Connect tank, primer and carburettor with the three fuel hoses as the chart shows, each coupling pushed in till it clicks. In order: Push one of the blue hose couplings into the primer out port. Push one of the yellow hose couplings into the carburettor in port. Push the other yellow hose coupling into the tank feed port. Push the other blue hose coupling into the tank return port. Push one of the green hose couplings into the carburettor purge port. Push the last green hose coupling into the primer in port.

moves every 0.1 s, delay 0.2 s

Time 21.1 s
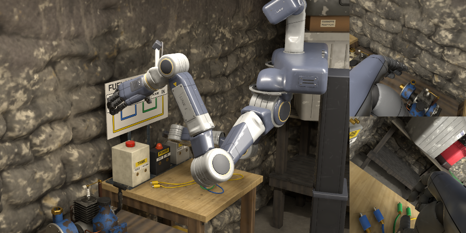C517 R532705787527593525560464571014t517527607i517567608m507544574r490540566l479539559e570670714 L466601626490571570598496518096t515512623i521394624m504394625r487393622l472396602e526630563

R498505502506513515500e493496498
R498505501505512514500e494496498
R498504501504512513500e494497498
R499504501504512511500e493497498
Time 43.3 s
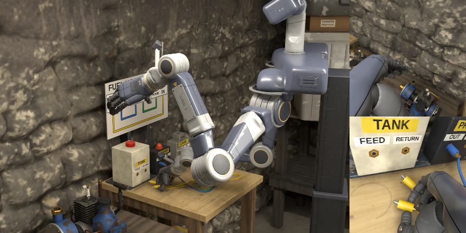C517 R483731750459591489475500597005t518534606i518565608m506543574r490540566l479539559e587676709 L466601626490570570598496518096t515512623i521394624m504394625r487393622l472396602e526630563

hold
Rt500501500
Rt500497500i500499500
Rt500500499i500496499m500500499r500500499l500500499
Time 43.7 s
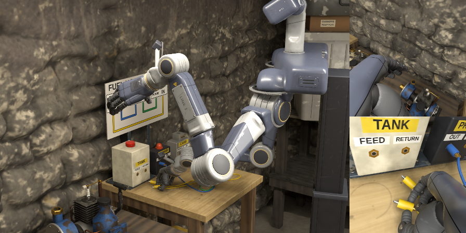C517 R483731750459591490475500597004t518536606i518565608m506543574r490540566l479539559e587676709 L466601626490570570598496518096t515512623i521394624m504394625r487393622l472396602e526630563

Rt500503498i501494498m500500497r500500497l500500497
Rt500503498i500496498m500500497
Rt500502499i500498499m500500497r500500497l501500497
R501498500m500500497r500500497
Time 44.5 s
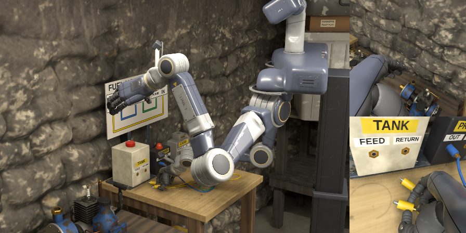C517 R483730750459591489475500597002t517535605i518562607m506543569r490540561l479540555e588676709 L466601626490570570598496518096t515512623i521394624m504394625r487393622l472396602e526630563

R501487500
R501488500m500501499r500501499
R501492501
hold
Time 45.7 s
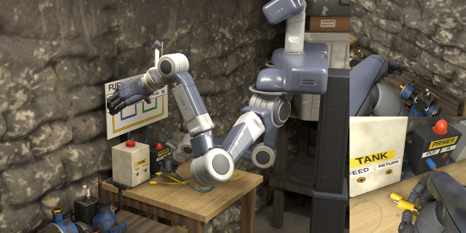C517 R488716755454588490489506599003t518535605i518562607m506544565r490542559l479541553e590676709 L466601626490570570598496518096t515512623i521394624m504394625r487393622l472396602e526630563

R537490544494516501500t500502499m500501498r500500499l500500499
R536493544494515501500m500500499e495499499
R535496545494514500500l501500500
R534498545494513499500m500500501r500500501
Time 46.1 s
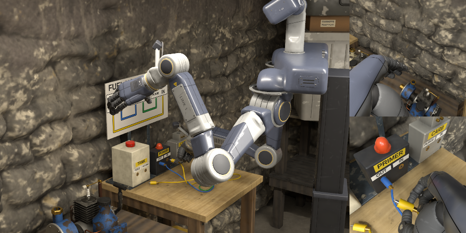C517 R504709773448585494515516598003t518536605i518562607m506545564r490543557l478542552e594677711 L466601626490570570598496518096t515512623i521394624m504394625r487393622l472396602e526630563

R533500547494513498500l500500501
R531503548493514498500
R528507550492515497500
R524510550491515497500t500503499
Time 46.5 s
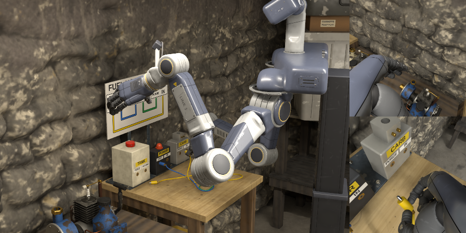C517 R518708793448585497534525590003t518535605i518561607m506545565r490542558l479541552e587676712 L466601626490570570598496518096t515512623i521394624m504394625r487393622l472396602e526630563

R516513545490515496500t500504499i500497499m500500499r500500499l501500499
R507515537491513496500i501496498r500501498
R499513526495508498500t501505498i501495498l500500499
R495511516t501506497i501494497m500500499
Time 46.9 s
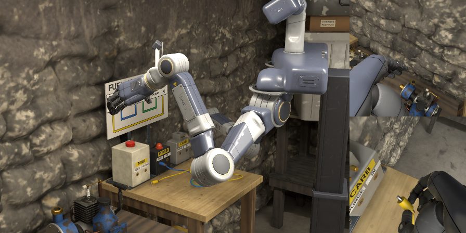C517 R529712813450587495554535576002t518536605i518561607m506545565r490542558l478541552e570669723 L466601626490571570598496518096t515512623i521394624m504394625r487393622l472396602e526630563

R496506507
Ri501495498
Rt500505498i501496499
Rt500502499i500498500
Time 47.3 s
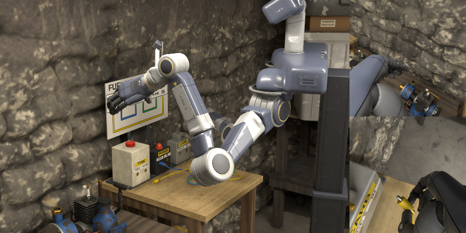C517 R527717821451587494560538570002t518536606i518561607m506545563r490543556l478541551e564664731 L466601627490571570598496518096t515512623i521394624m504394625r487393622l472396602e526630563

Rm500500501
Ri500498499r500499501l501500501
Rt500503499i501497499
R501500499
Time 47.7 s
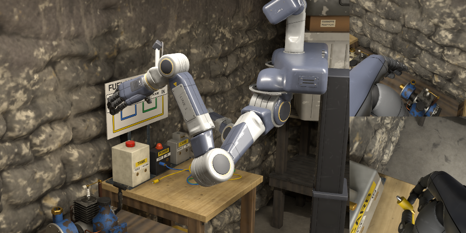C517 R527717821451587495560538570002t518536606i518561608m506545563r490543556l478541551e564664731 L466601626490571570598496518096t515512623i521394624m504394625r487393622l472396602e526630563

hold
hold
hold
R501499501499495499500
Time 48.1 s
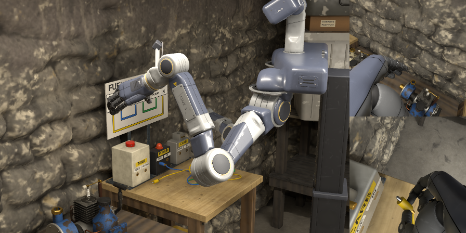C517 R527717821452587495560537570002t518536606i518561608m506545564r490542557l479541552e564664731 L466601627490571570598496518096t515512623i521394624m504394625r487393622l472396602e526630563

R500499502498490497500
R499499504498487496500
R499499504498486496500
R498498504498486496500
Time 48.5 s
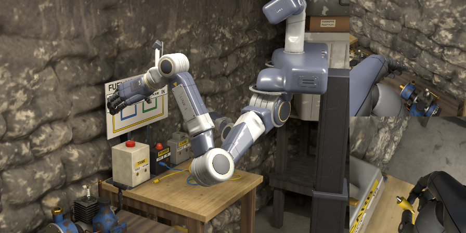C517 R527717821454588490556537574002t518536606i518561608m506545564r490542557l479541552e564664732 L466601626490571570598496518096t515512623i521394624m504394625r487393622l472396602e526630563

R497499504498486496500
R497499504499485496500
R496499504499486496500
R495499504499492497500
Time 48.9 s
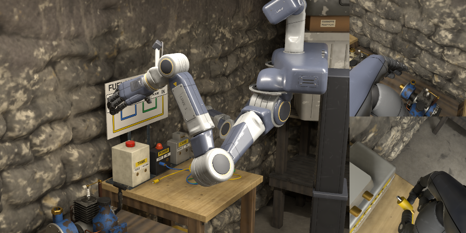C517 R526717823462590480543537582002t518536606i518561608m506545564r490542557l479541552e563661737 L466601627490571570598496518096t515512623i521394624m504394625r487393622l472396602e526630563

R495499505500497499500
R496499504
R497499503
R496499503
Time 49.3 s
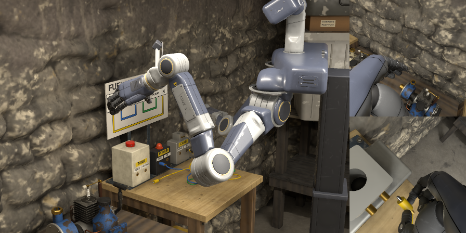C517 R524717825470592473531536588002t518536606i518561608m506545564r490542557l479541552e561658742 L466601627490571570598496518096t515512623i521394624m504394625r487393622l472396602e526630563

R496499503500501501500
R498499502502502505500
R499499500503503509500t501504498i500497498m500500501
R500499499504504510500t501503498
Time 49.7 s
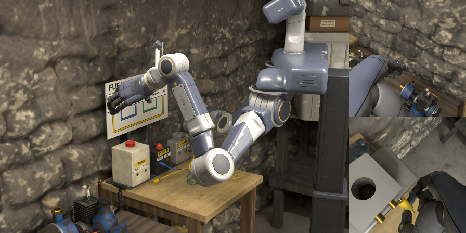C517 R522717826470591473531536588002t517535606i518561608m506545564r490542557l479541552e561657744 L466601627490571570598496518096t515512623i521394624m504394625r487393622l472396602e526630563

R501500500504505510500
R501500500503504511500
R502500500503504510500
R502500500502502506500
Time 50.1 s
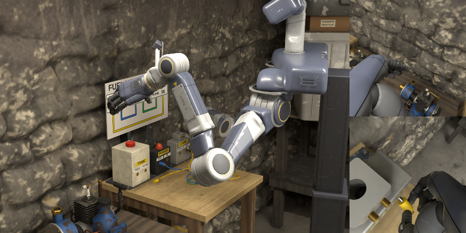C517 R521717826456588480531536588003t517535606i518561607m506545565r490542557l479541552e563661739 L466601627490571570598496518096t515512623i521394624m504394625r487393622l472396602e526630563

hold
R501499500
hold
hold
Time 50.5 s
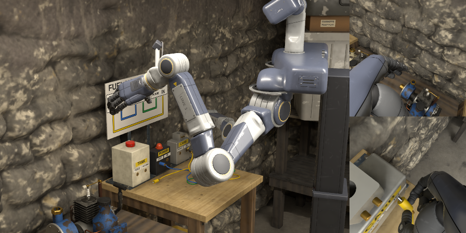C517 R521717826447584484531536588003t518535606i518561607m506545565r490542557l479541552e565663736 L466601627490571570598496518096t515512623i521394624m504394625r487393622l472396602e526630563

hold
R501500500t501506497i501495498r500500501
Rt501510496i501492497
R499500501t501510495i501492496m500500499r500501499
R496499501l500500499
R492497501m500500498
R490495502t502511494i502491495r500500499
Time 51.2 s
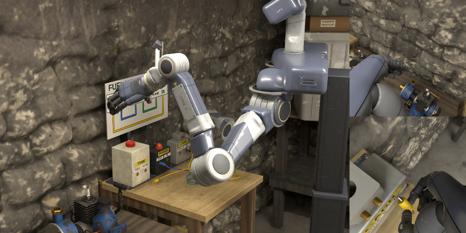C517 R521717826448584484531536588002t518536606i518561608m506545565r490542558l479541552e565663736 L466601627490571570598496518096t515512623i521394624m504394625r487393622l472396602e526630563

R490496502t502513493i502489494
R492497502t503515491i503487492
R494497501t503517490i503485491
R494497501t503519488i503483490
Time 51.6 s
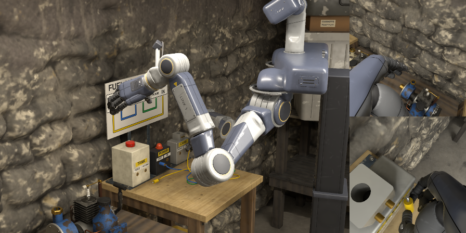C517 R517716827448584484531536588002t517536606i518561607m506545563r490543557l478541551e563662737 L467601626490571570598496518096t515512623i521394624m504394625r487393622l472396602e526630563

Rt503520487i503482489
hold
hold
hold
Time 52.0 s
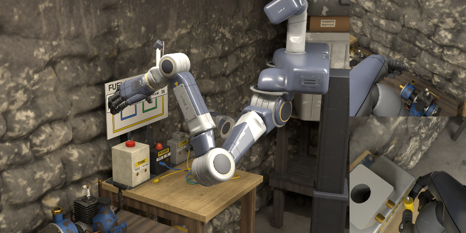C517 R517716827447584485532537587001t517537606i519561607m506545563r490543556l478541551e563661737 L467600626490570570598496518096t515512623i521394624m504394625r487393622l472396602e526630563

R498498501
R500499500
R502499499
R503500499500499500500
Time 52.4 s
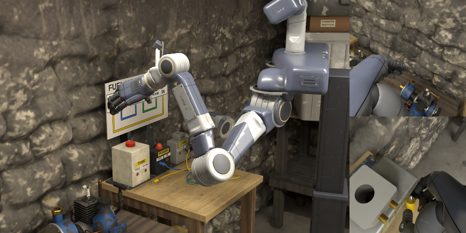C517 R517716827447584485532536588001t517537605i518561607m506545563r490543556l478541551e563661737 L467601626490571570598496518096t515512623i521394624m504394625r487393622l472396602e526630563

R503500499
hold
hold
hold
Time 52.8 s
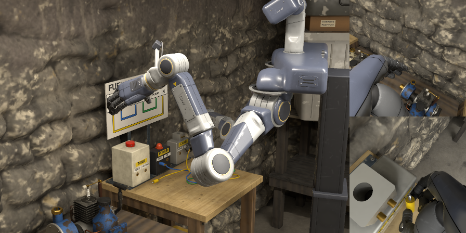C517 R517716827447584485531536588001t517537605i518561607m506545563r490543556l478541551e563662737 L466601627490571570598496518096t515512623i521394624m504394625r487393622l472396602e526630563

hold
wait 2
R502499499
hold
hold
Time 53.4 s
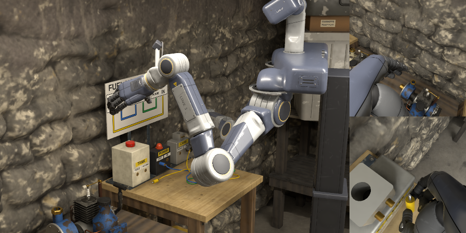C517 R518716827447584484531536588001t517537605i518561607m506545563r490543556l478541551e564662737 L466601627490571570598496518096t515512623i521394624m504394625r487393622l472396602e526630563

hold
R509501499t503515491i503485491
R516503497t503513493i503487493r499500499l500501499
R517502495t502511494i501489494
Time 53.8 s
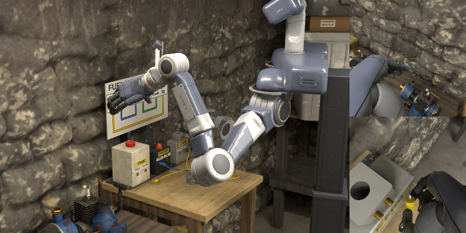C517 R518716826447584484531536588001t517537605i518561607m506545563r490543556l478541551e564662736 L466601627490571570598496518096t515512623i521394624m504394625r487393622l472396602e526630563

R514499493t502510495i499490495
R512499492t502509496i500491496
R510500492t502508496i502492496
R507500496t501508496i501492496
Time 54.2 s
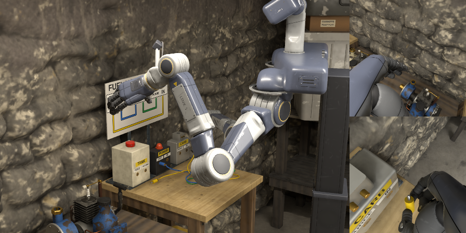C517 R524717824447584485531536588001t518537605i518561607m506545563r489543556l478542550e567665733 L467601627490571570598496518096t515512623i521394624m504394625r487393622l472396602e526630563

Rt501507496
R501499500
Ri501493497
Rt500507497
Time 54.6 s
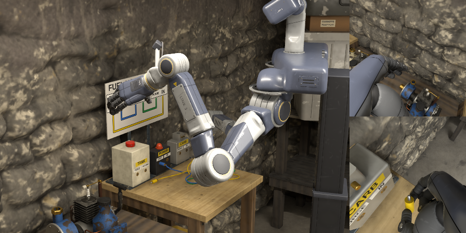C517 R527717822447584484531536588001t519536605i518561607m506545563r489543556l478542550e569667731 L466601627490571570598496518096t515512623i521394624m504394625r487393622l472396602e526630563

R501500499501501500500 L502499502500501500500
R503501497502504497500t500506498i501494497e498500493 L502496509498505500500
R505503495504507494500t501505498i501495498 L502493517497511500500
R506505494506511491500 L503491525495516500500
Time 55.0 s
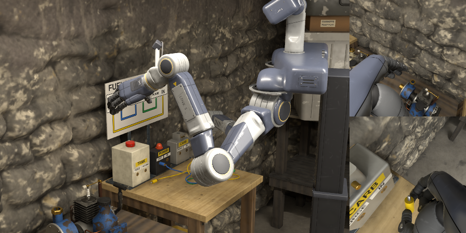C517 R527717822447584485532536588002t518536606i518561607m506545563r489543556l478542550e569667731 L467601627490571570598496517096t515512623i521394624m504394625r487393622l472396602e526630563

R507507493507513488500t501505498 L503490530494518501500
R506507494506514487500i501496498 L504489533494519502500
R505509494505514487500t500504498 L504489533495519503500
R503509496505514488500 L504489533495519504500
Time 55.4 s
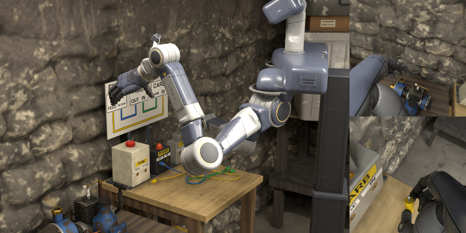C517 R530720820460592501551521583002t518536606i518561608m506545563r489543556l478542550e569668725 L468597638507576564600497493096t515512623i521394624m504394625r487393622l472396602e519623567

R502509497504514488500 L505489533495519504500e482481519
R502508497503513489500 L505488533496519505500e484482519
R501508499502510492500 L505488533496519506500
R500508501503505497500 L505489533497519507500
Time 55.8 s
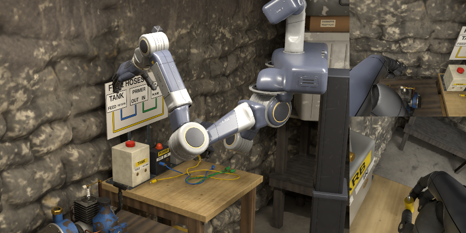C517 R531724818479597513570505571002t518536606i518561608m506545563r489543556l478542550e566666725 L470593652520582554593501464096t515512623i521394624m504394625r487393622l472396602e511616575

R499508502503501501500 L505489533498519508500
R499507503505500504500 L506489532499519508500
R498506504506500506500 L506489531499518508500
R497506504507500507500 L505491527500515508500
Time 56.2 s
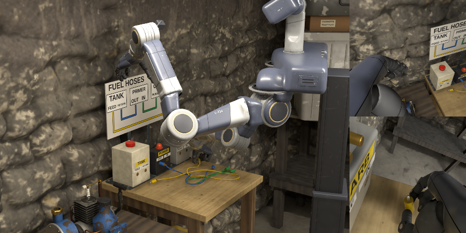C517 R531728819483597519575500566002t518536605i518561608m506545563r489543556l478542550e564664728 L472588667525586544578508438096t515512623i521394624m504394625r487393622l472396602e505609586

R497505503507500507500 L504493522501513507500
R498504502506500506500 L504494516501510505500
R499503502505500504500 L503495511501507503500
L502497505
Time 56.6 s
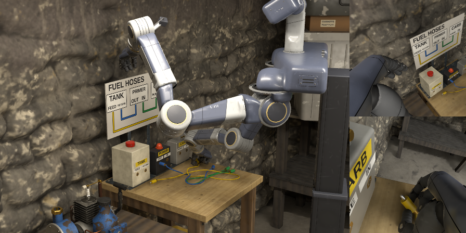C517 R529730821474592528575500566002t518536605i518561608m506545563r489543556l478542550e567667726 L474585678525589538561515422096t515512623i521394624m504394625r487393622l472396602e501605596

R501500500501500501500 Le500497499
hold
hold
L502500500
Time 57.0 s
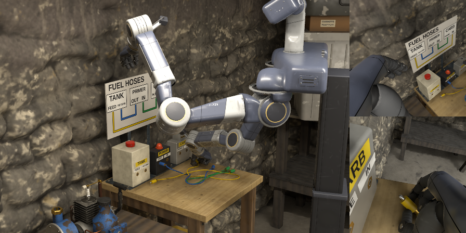C517 R528731822472591532575500566001t518537605i518561607m506545563r489543556l478542550e568667726 L474584680525589537557517420096t515512623i521394624m504394625r487393622l472396602e500604598

hold
hold
hold
R501499499t500502500
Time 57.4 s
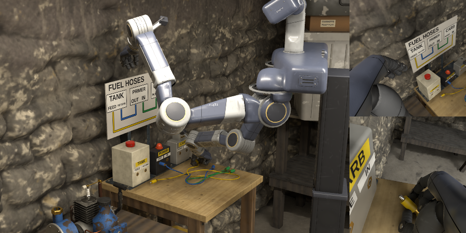C517 R528731822472591532575500566001t518537605i518561607m506545563r489543556l478542550e568668726 L474584680525589537558517420096t515512623i521394624m504394625r487393622l472396602e500604598

Rt500501500i500499500
R501498500t500499500i500501500
Rt500498500i500502500
Rt500496501i500504500
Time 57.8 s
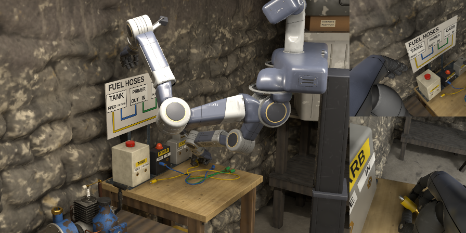C517 R528731822472591532575500566001t518536606i518561607m506545563r489543556l478542550e568668726 L474584680526589537558517420096t515512623i521394624m504394625r487393622l472396602e500604598

Rt500495500i500505500
Rt500494501i499504500m500499505r500499502l500499501
Rt500495501m500500506r500498506l501498505
Rt499497500m500500506r500499505l501498506
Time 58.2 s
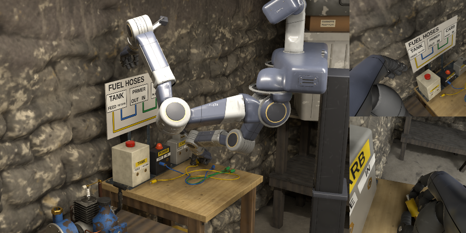C517 R528730822472591532575500566008t518532606i518566607m506545563r489543556l478542550e568668726 L474584680526589537558517420096t515512623i521394624m504394625r487393622l472396602e500604598

Rm500500506
Rt500499500m500499505r501498503
R501499499r501498504l500500502
Rm500500502
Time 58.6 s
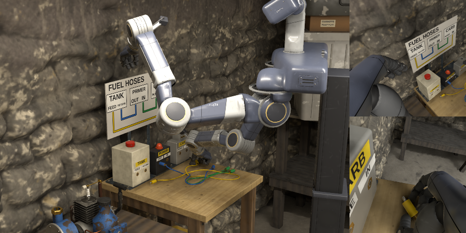C517 R528730822472591532575500566012t517528606i517567607m506544570r490541561l478540556e568668726 L474584680526589537558517420096t515512623i521394624m504394625r487393622l472396602e500604598

Rl500500502
Rr500501501l501499502
hold
R501499499500503500500
R501498498500508501500
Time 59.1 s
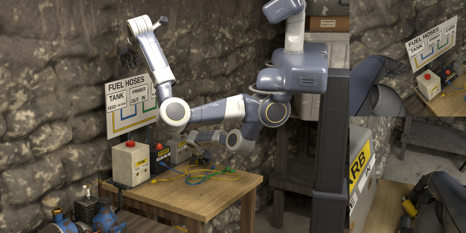C517 R528730822472591532575500566013t518527606i517567607m506544574r491540565l479539559e568668725 L474584680526589537558517420096t515512623i521394624m504394625r487393622l472396602e500604598

R501498498499513502500
R501498498499517502500
R501498498499518502500
R501498497500518502500
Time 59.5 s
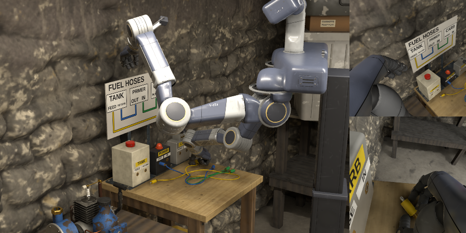C517 R528730822474590534582502558013t518527606i517567607m506544574r491540566l479539560e566666727 L474584680525589537558517420096t515512623i521394624m504394625r487393622l472396602e500604598

R501499497500519502500
R501499497500519502500
R501499498499517502500
R501500499499514502500
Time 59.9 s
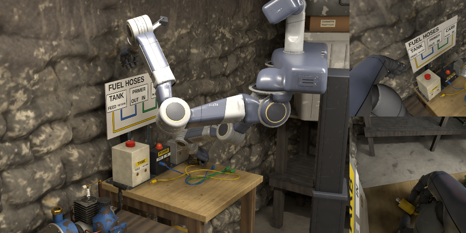C517 R529730821483590541595505529013t518527606i517567607m506544574r491540566l479539560e559660733 L474584680526589537558517420096t515512623i521394624m504394625r487393622l472396602e500604598

R501500499500509501500
R501499499500504501500
hold
R502498498500500500500
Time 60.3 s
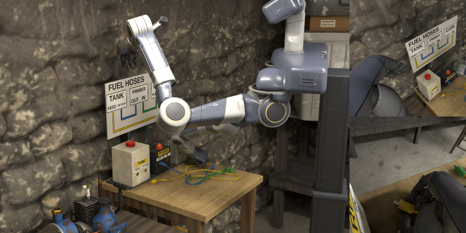C517 R529730821489590543599507512013t518527606i517567607m506544574r491540566l479539560e555653742 L474584680526589537558517420096t515512623i521394624m504394625r487393622l472396602e500604598

hold
hold
hold
R501500499t500504500i500496500
R501500498t500505500i500495500
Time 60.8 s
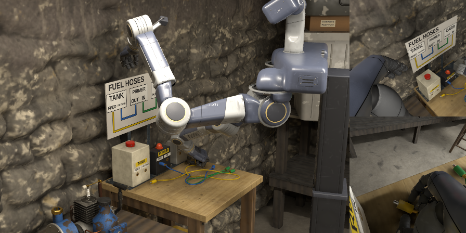C517 R529730821489590543599507511013t518527606i517567607m506544574r491540566l479539560e555653742 L474584680526589537558517420096t515512623i521394624m504394625r487393622l472396602e500604598

hold
Ri501495500
R502499499t500501500i501495500
Rt500501500i501495500
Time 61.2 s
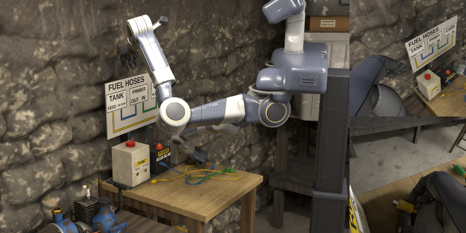C517 R529730820489590543599507511007t518532606i518563608m506544574r491540566l479539560e555653742 L474584680526589537558517420096t515512623i521394624m504394625r487393622l472396602e500604598

Rt500499499i500499499
Rt500504497i500496497m500500498r499500498l500500498
Rt501508496i501493496m500500497r500500497
Rt501509496i501493496m500500497r500500497l501500497
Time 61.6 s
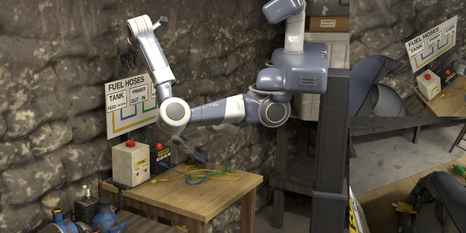C517 R529730820489590543599507511005t518531606i518559608m506544574r491540566l479539560e555653742 L474584680526589537558517420096t515512623i521394624m504394625r487393622l472396602e500604598

Rt501509496i502491496m500500497r500500497
R502498499t501509496m500500497r500500497l501500497
R502495499m500500497r500500497
R501492499m500500497r500500497l500500498
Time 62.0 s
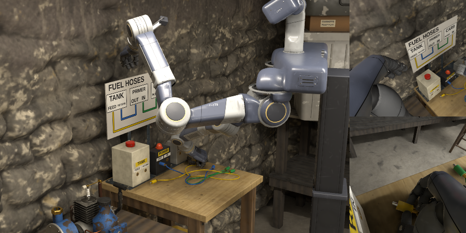C517 R529730820489590543599507511002t518534605i519558607m507544571r490540562l479539557e555653742 L474584680526589537558517420096t515512623i521394624m504394625r487393622l472396602e500604598

R501490498m500500497r500501497l500500498
R502489498
R502490499m500500497l500501498
R501492499r499501499
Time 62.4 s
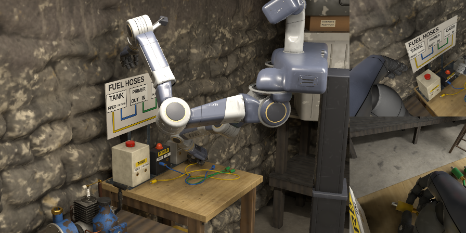C517 R529727820489590543599507512002t518534606i519558607m507544566r491540558l479539553e555654740 L474584680526589537558517420096t515512623i521394624m504394625r487393622l472396602e500604598

hold
Rm500501498r499501499l500501499
hold
hold
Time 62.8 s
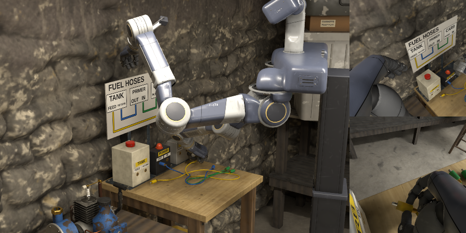C517 R529725820489590543599507512002t518534606i519558607m507544564r490541557l479540552e555655738 L474584680526589537558517420096t515512623i521394624m504394625r487393622l472396602e500604598

R502495500498495502500r500502499l500501499
R503492500497488505500
R504490500495483506500e509516475
R504488500494480507500
R504489501493478507500
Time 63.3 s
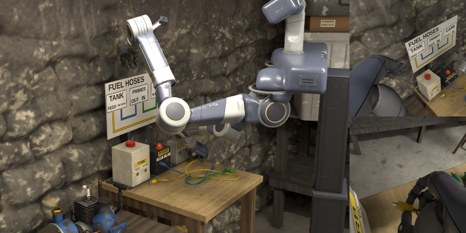C517 R529724820482590539597511520002t518534606i519558607m507545562r490543556l478542551e557658733 L474584680526589537558517420096t515512623i521394624m504394625r487393622l472396602e500604598

R504490502493477506500
R503492503493478506500
R502494503492478505500
R501496503492480504500
